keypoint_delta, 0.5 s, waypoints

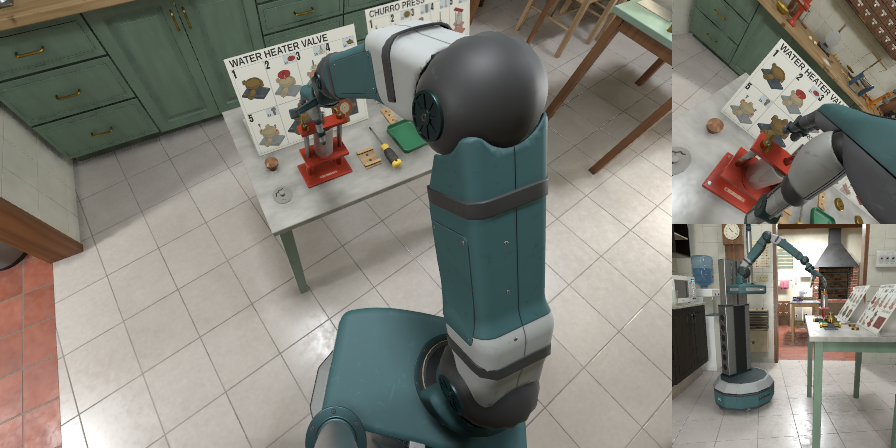R -55 575 592, 0 100 0, -38 0 93, 96, tips 15 -11 123, 24 105 125, 6 106 125. Base. Head 12 62. Camera 1641, 0 88 47, 100 0 0

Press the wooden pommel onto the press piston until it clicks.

R434525499527501566513494489t500520501i500483501m500481500 B500500500 E500500
